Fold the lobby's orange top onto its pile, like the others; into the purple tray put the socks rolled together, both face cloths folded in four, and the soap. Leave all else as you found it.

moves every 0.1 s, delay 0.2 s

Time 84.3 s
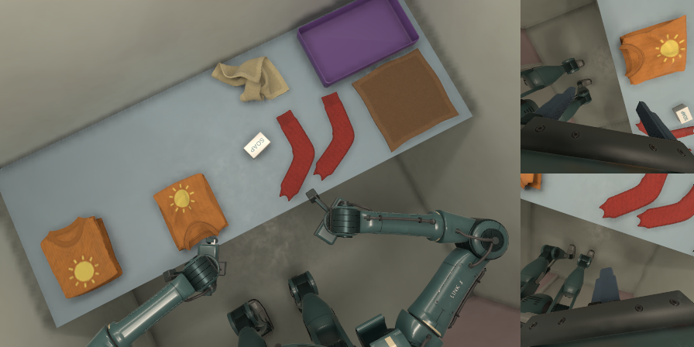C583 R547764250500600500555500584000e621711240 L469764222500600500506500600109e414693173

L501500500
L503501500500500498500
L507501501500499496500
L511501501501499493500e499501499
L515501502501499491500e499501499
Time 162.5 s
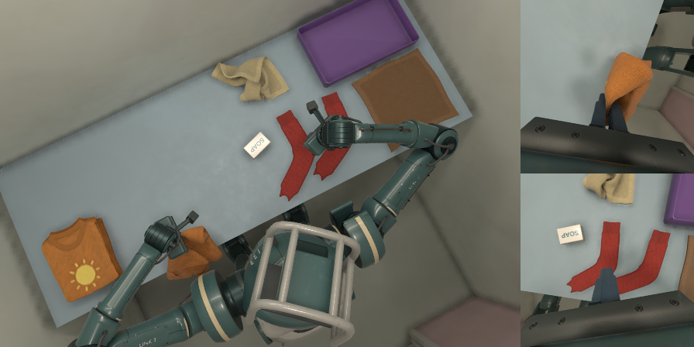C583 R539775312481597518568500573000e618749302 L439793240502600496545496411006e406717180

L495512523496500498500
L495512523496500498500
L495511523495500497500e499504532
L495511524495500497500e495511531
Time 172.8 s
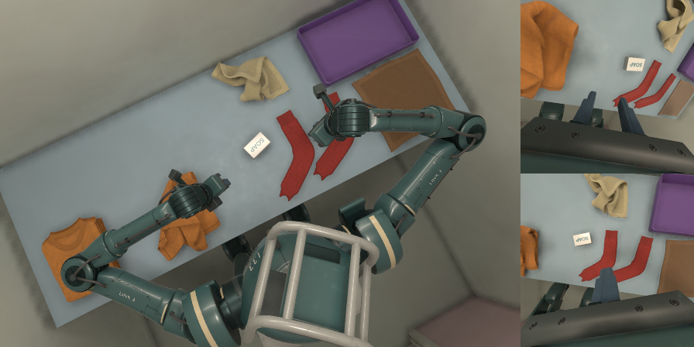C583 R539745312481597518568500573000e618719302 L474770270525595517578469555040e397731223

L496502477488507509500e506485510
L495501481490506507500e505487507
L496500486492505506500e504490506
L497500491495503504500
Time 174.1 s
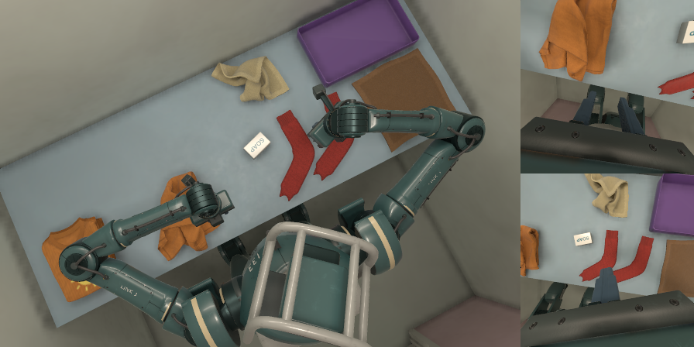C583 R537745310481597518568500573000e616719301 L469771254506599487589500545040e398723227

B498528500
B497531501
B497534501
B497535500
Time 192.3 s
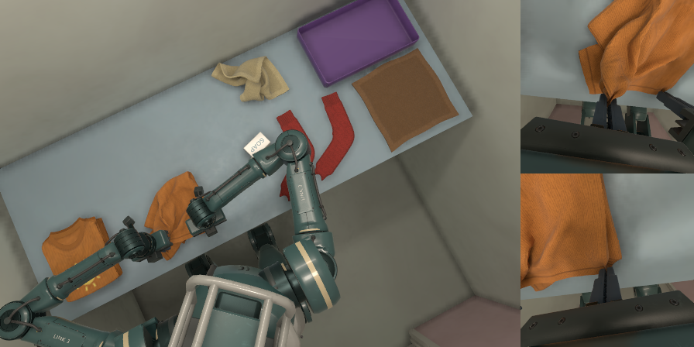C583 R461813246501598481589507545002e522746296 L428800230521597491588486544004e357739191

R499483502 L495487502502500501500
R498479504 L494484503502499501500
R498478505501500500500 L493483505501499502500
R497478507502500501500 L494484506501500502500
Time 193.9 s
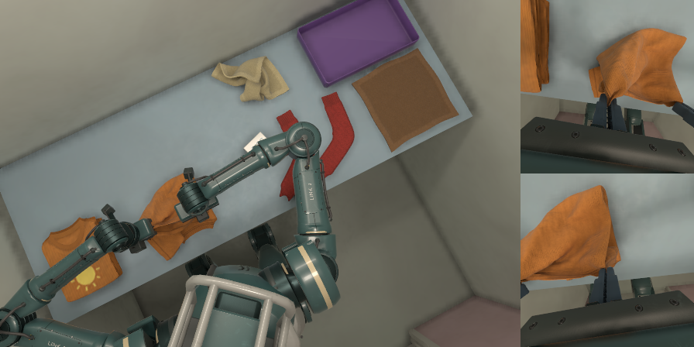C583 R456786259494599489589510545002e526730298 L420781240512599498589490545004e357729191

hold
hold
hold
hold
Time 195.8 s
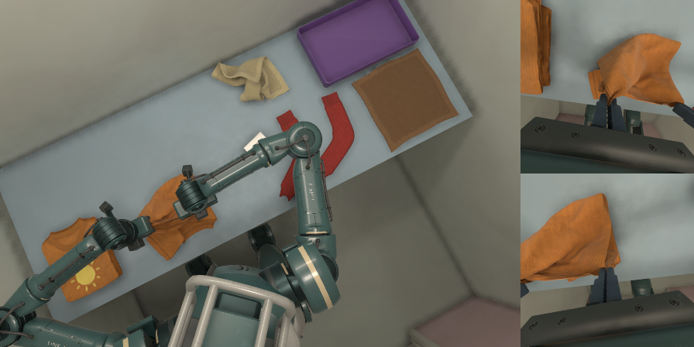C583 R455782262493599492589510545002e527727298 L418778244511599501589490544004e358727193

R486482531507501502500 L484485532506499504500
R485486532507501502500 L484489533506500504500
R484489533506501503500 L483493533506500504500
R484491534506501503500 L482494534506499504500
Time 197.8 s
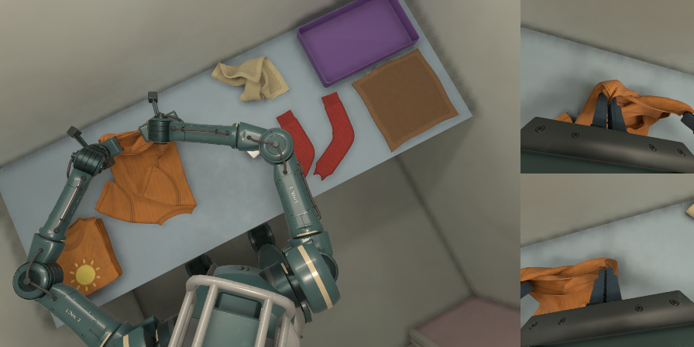C583 R424792330476591534589507545002e508736294 L384791310487591540589493545004e371736217

R492526515 L491525515503500501500
R494521511502500501500 L494520512502500501500
R496515508502500501500 L497515508
R497508504 L498507504501500501500
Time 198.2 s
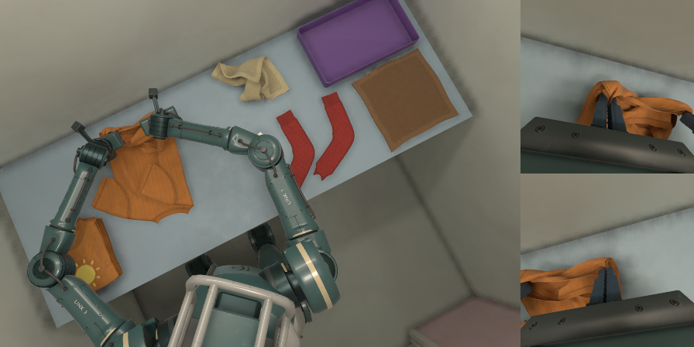C583 R420804338474589537589507544002e502743291 L380802318485589544589493545004e375742221

hold
hold
hold
hold
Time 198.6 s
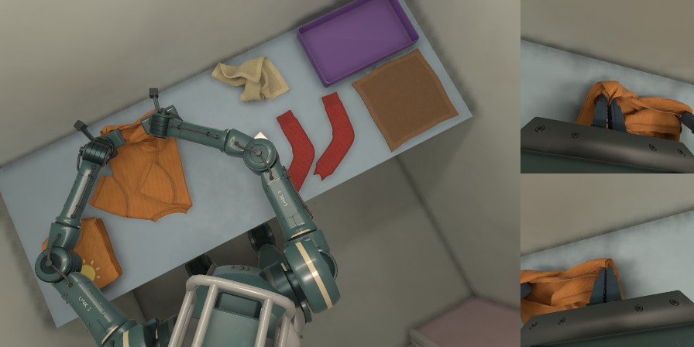C583 R419807339473588539589507545002e501744290 L380805319484588545589494545004e375743222

hold
R500503501 L498504499
R500507501 L496508499
R499509501 L494510499
R499508501 L495509499
L497506499
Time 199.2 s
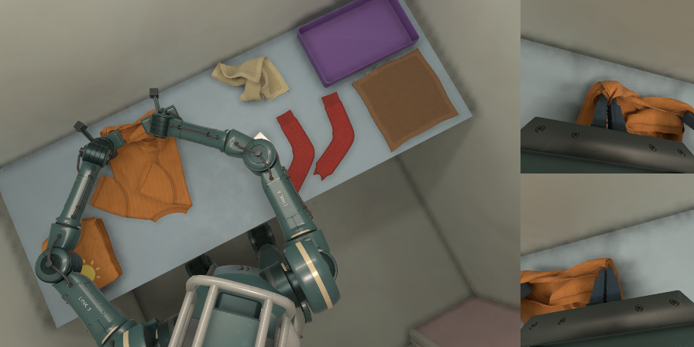C583 R419809339473588539589507545002e501746290 L378807319484588545589494545004e375744222

hold
R500500500
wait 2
R500500500500500500538 L500500500500500500536
hold
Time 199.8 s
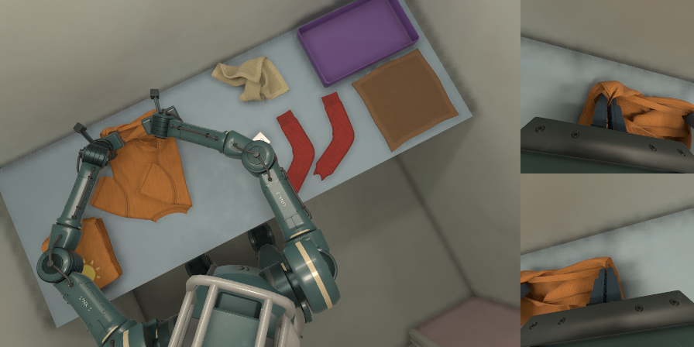C583 R419810340473588539589507545002e500746289 L377809319484588545589494545004e375745222

hold
hold
hold
hold
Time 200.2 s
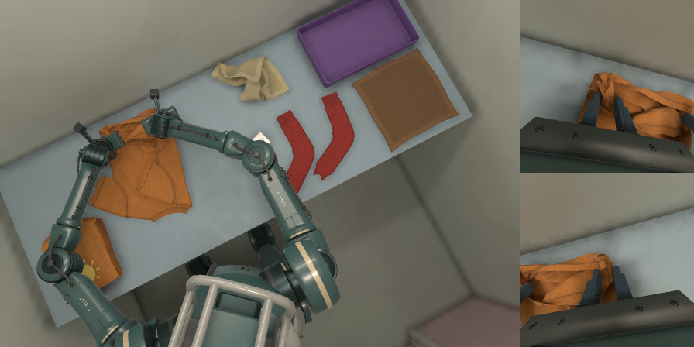C583 R419810340473588539589507545032e500746289 L377809319484588545589494545034e375745222

hold
hold
hold
hold
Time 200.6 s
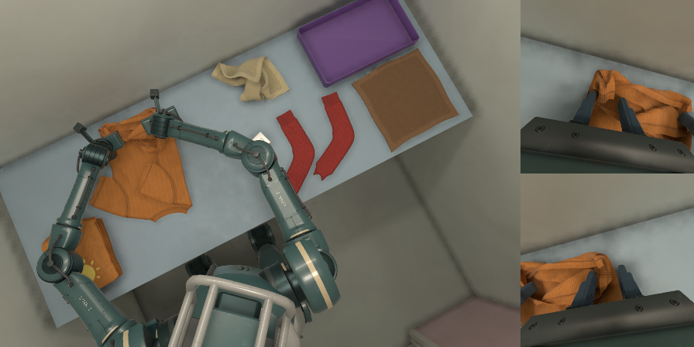C583 R419810340473588539589507545040e500746289 L377809319484588545589494545040e375745222

hold
hold
R500488500500500500540e502490502 L500493499
R501476498500500500540e505483505 L500485498
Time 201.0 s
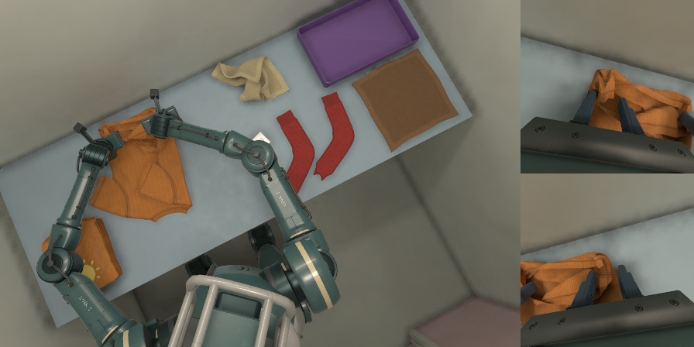C583 R419810340473588539589507545040e500746289 L377809319484588545589494545040e375745222

R504468494499500499540e506480507 L500477496
R506468488497501497540 L500474494
R509469478495502495540 L499472491498500500500
R511473467494502494540 L499473488497500500500
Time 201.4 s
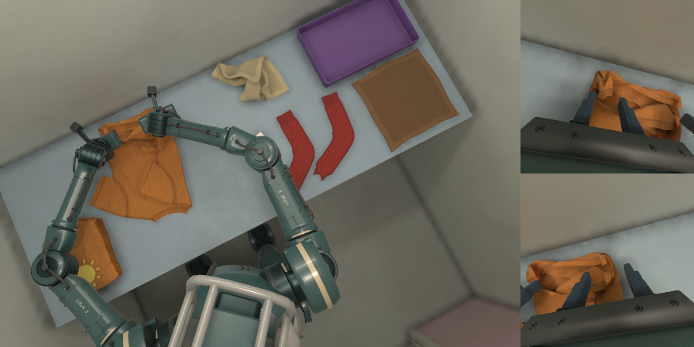C583 R420798337475589537590506544069e503738292 L377801317484588545589494545040e373741219

R513478458493502494533 L499475484496500500500e492482492
R513482453493503494500 L498476482495500500500
R512488451493503493500e502486500 L497477479495500500500
R511493452493503493500 L495479477495500500500
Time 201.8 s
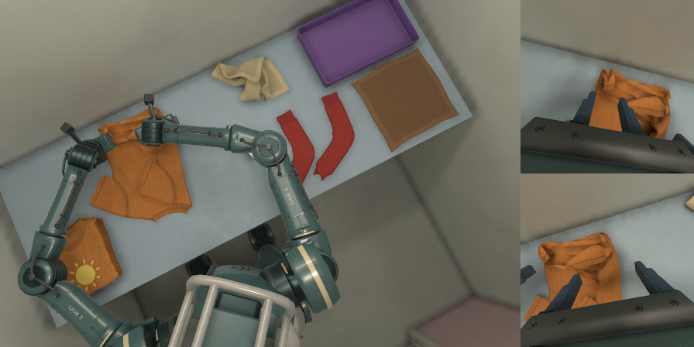C583 R425788320484594529591503540105e507731293 L377789311484590540589496545040e369734216

R508498453492503495500 L494482477495500500500
R505502454492503496500 L494483478495500500500
R503507455492503497500 L493486478496500499500
R500509454492504497500e492505497 L491488477496500498500
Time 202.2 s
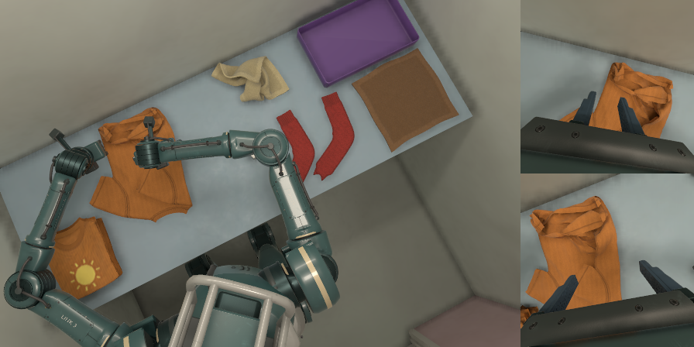C583 R428787299493598519593500536110e506729293 L375781301483593533589500545040e365730210

R498512454492504497500e488505495 L488489476495500498500
R496514454492504497500 L487489476495500498500
R496517457492503497500 L487493476496500497500
R495516462493503498500 L487493479497499498500
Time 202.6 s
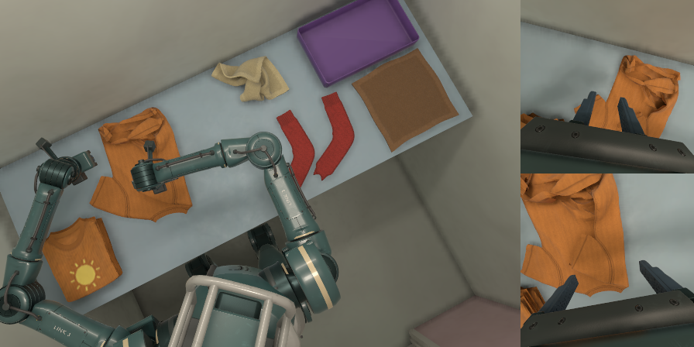C583 R427792280497600508595500530110e501732291 L370776290486595527589500545040e361727202

R496515470495502499500 L490496483497499499500
R497512479497501499500 L492498488498500499500
R498507489498501499500 L496499493
hold
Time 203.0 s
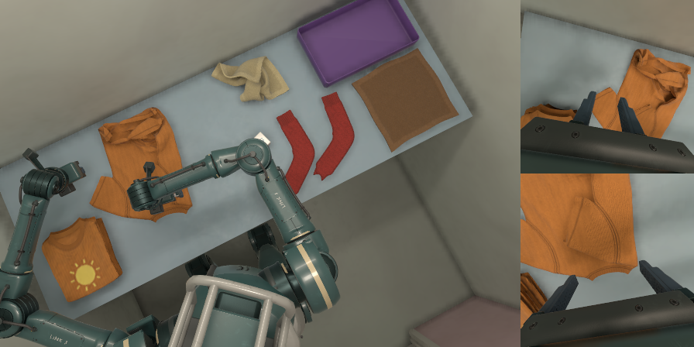C583 R425798266500600501596500527110e496737288 L365774283488596524589500545040e359727196

hold
L500500501
hold
hold
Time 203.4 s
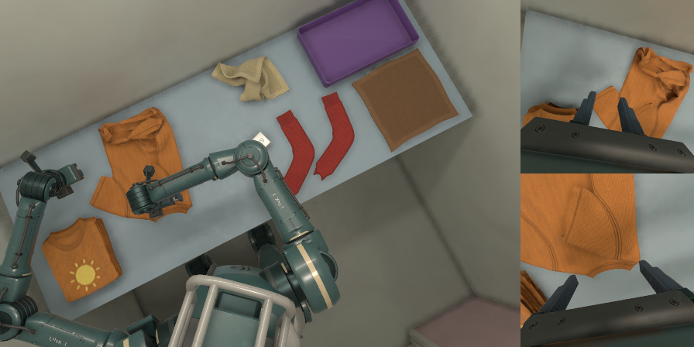C583 R425799265501600500596500527110e495737288 L365774282489597524589500545040e359727195

R498506496500500501486
R497512491500501501500
R496518489500502500500
R496522489500502500500
R497523493e496509496
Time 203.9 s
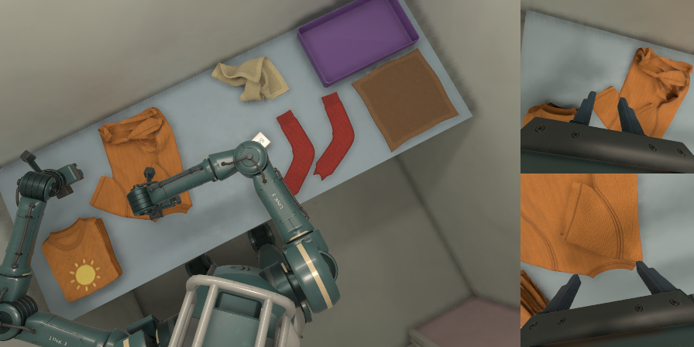C583 R424802263500600500597500526096e494740287 L365774282489597524589500545040e359727195

R499522498500501500500
R499517500
R499513500
R500506500
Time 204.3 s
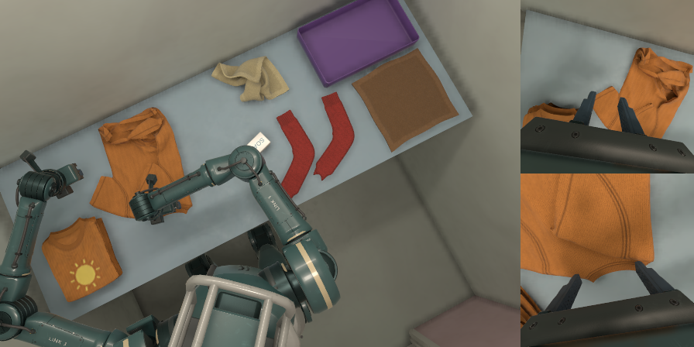C583 R423812261500600500597500524096e492744285 L365774282489597524589500545040e359727195

hold
R500500500
hold
hold
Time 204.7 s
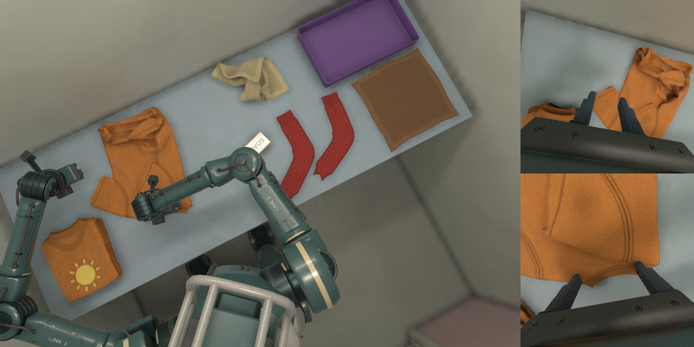C583 R423814261500600500597500524096e492745285 L365774282489597524589500545040e359727195

R500501500
hold
R500502500
R500502500
R500502500
R500502500
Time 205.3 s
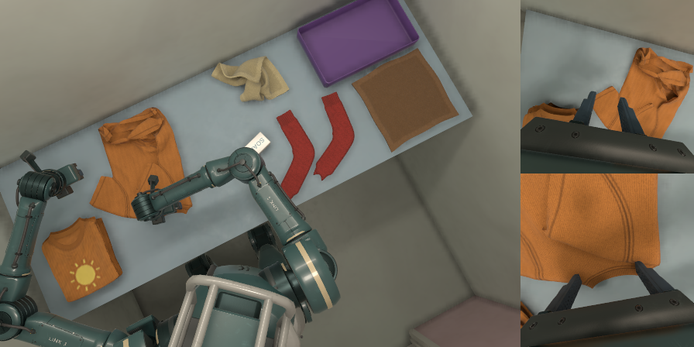C583 R423815261500600500597500524096e492746285 L365774282489597524589500545040e359727195

R500502500
R500502500
hold
R500502500
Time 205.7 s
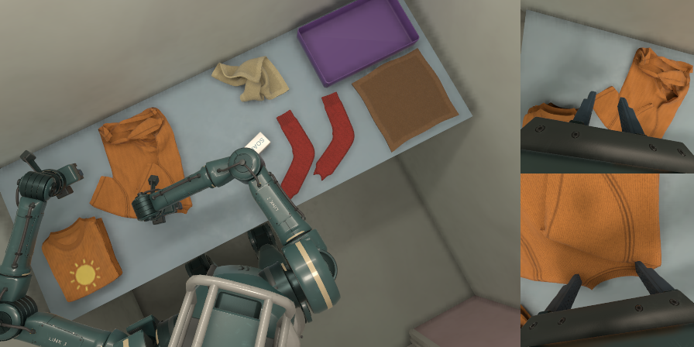C583 R423815261500600500597500524096e492746285 L365774282489597524589500545040e359727195

hold
hold
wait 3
R503501500
R509501500500499501500
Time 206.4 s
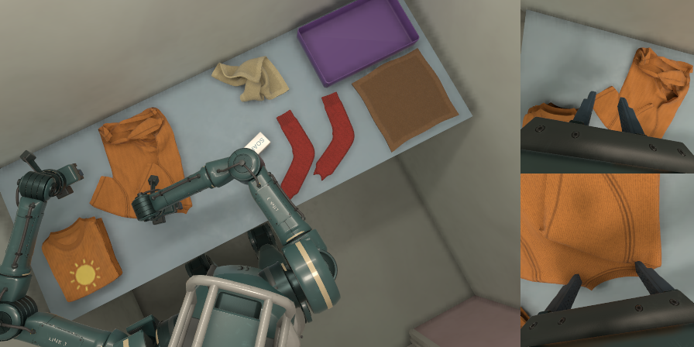C583 R423816261501600500597499524096e492746285 L365774282489597524589500545040e359727195

R516501500500498501500
R521502498499497501500
R524502496499497501500
R524502494500497501500
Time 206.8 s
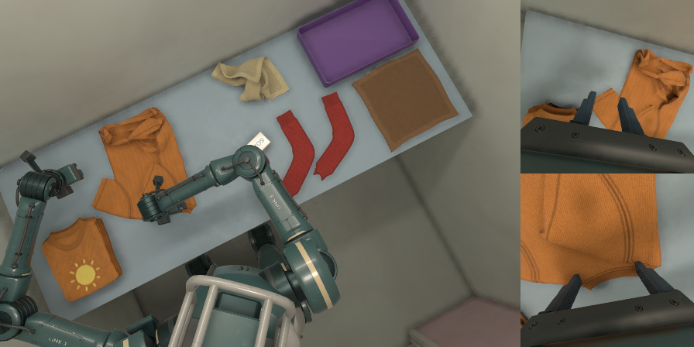C583 R429816260500600500596500527096e497746288 L365774282489597524589500545040e359727195

R523502492500496500500
R522502489499496500500
R522502487499496500500
R522502485499496500500
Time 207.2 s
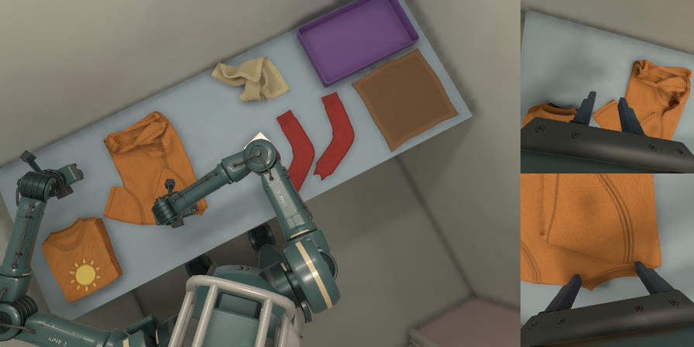C583 R439816257499600500595500532096e503746291 L365774282489597524589499545040e359727195

R520502483499496500500
R519502482500497500500
R517502481500497501500
R517502480499497501500
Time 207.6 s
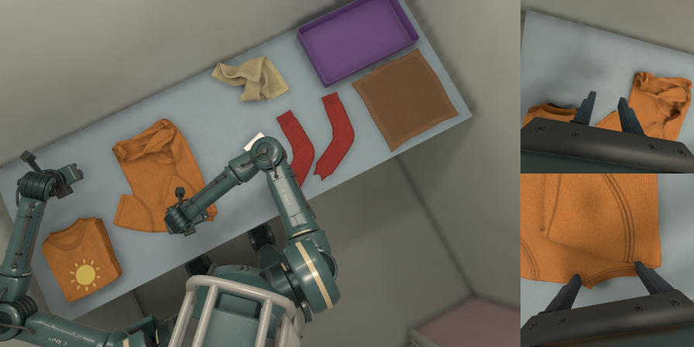C583 R447816250500600501593500537096e506746292 L365774282489597524589500545040e359727195

R515502481499498500500
R514502482499499500500
R511502484499499500500
R508501487
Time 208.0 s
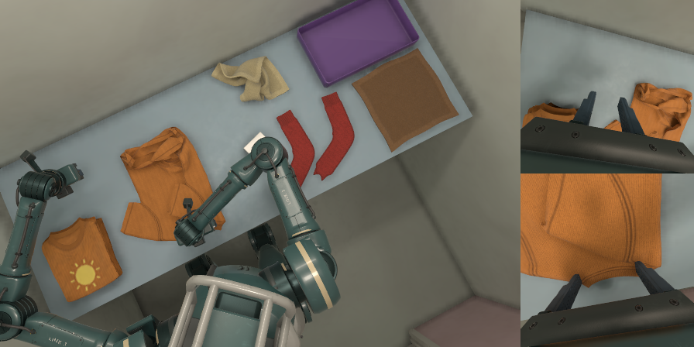C583 R453816242500600501591500540096e507748292 L365774282489597524589500545040e359727195

R505501491499499501500
hold
hold
hold
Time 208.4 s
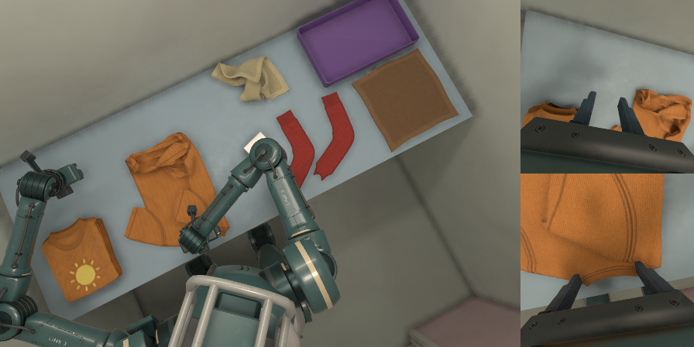C583 R455816239499600501591500542096e506748292 L365774282489597524589500545040e359727195

hold
hold
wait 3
R501490500
R501478501499500500500
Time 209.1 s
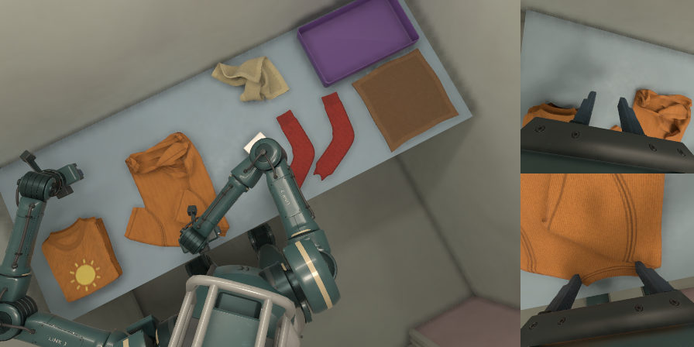C583 R455816239499600501591500542096e506748292 L365774282489597524589500545040e359727195

R501469503
R502466506500500500500
R505467516502499500500
R507471526503499501500
